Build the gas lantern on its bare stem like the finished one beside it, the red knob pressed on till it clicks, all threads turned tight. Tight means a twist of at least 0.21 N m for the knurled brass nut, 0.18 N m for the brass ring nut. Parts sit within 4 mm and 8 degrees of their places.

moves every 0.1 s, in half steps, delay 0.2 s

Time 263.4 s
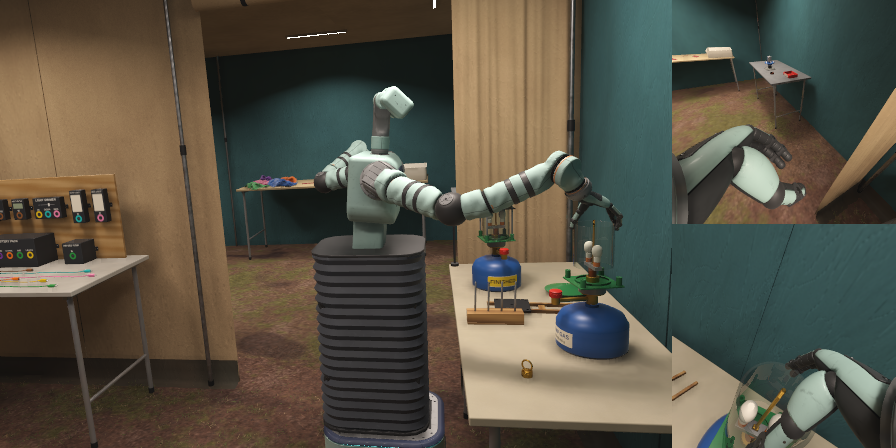C510 R662575586507594533598499482081t513485601i518593603m504591605e571558596 L556560871560574469474481405030t513482604i518439605m503440605e480555812

R497516502
R498506501
hold
hold
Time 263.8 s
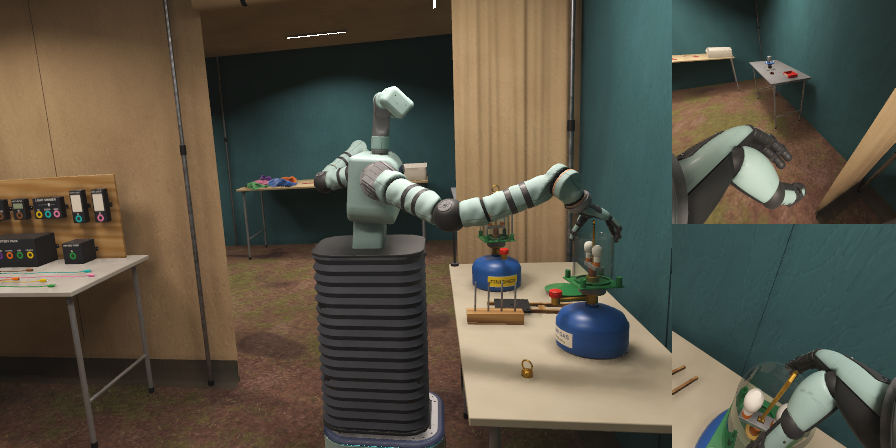C510 R662580586507594533598499482081t513485601i518593603m504591605e570561597 L556560871560574469474481405030t513482604i518439605m503440605e480555812

hold
R497496502
hold
R498498501500500497500
R498502501
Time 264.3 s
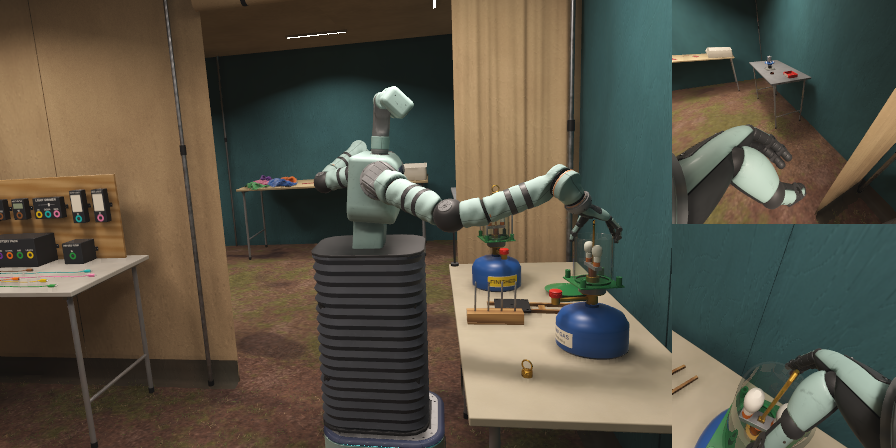C510 R662581586507594533598499482081t513485601i518593603m504591605e570561597 L556560871560574469474481405030t513482604i518439605m503440605e480555812

R498504501500500500500
R498504501
R498502501
hold
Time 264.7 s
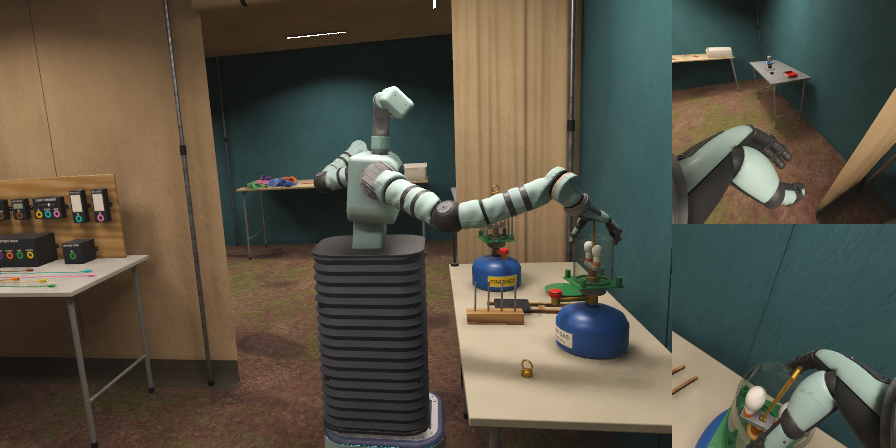C510 R662582586508594533598499482081t513485601i518593603m504591605e569562597 L556560871560574469474481405030t513482604i518439605m503440605e480555812

R497498500
hold
hold
Rt500513503m501490502
hold
